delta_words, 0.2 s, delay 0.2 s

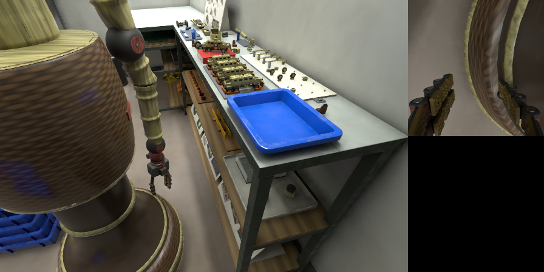R -253 836 628, -8 99 -9, -69 -12 -72, 70. Base. Camera 1052, -2 62 78, 100 4 0

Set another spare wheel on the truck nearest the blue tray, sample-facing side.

R left 8 away 7 cw 8 B500500500
